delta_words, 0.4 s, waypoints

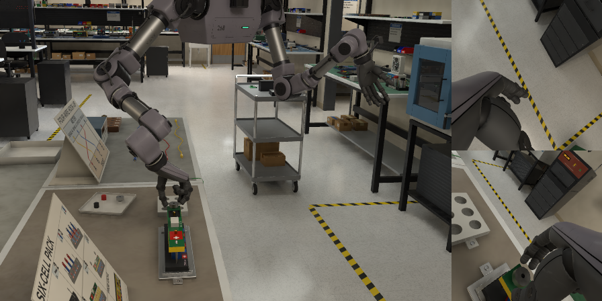R -147 561 1345, 0 100 -2, 84 1 55, 37, tips 14 21 124, 23 73 126, 5 73 125, -11 40 66, -27 38 59. L 590 284 1730, 53 58 -61, -13 -66 -74, 96, tips 15 12 123, 26 -105 124, 5 -106 125, -16 -106 122, -40 -102 103. Base. Camera 672, 1 29 96, 100 -2 0

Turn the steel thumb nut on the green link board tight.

R down 4 tipaway 1 ccw 50 open 1t500500500i500500500m500499500r500501499l500500500 L right 0 tipaway 0t500500500
